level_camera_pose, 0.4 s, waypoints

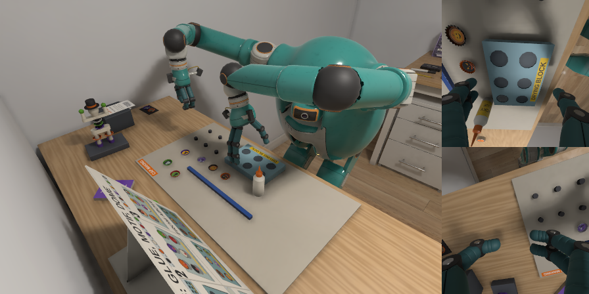R -158 440 876, 1 100 1, 45 0 -89, 42, tips 0 -31 129, 12 29 131, -12 29 131. L 68 491 653, 21 95 -23, 76 -1 66, 126, tips 0 72 145, 12 -71 146, -12 -71 147. Base. Camera 557, -3 59 81, 100 5 0
R460610469501600501545500411042t500500500i500500500m500500500 L517623413521595477576499566126t500500500i500500500m500500500 B500500500

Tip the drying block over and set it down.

Rt500501501 L520633411521595477575499566126t500501500i500501500m500501500
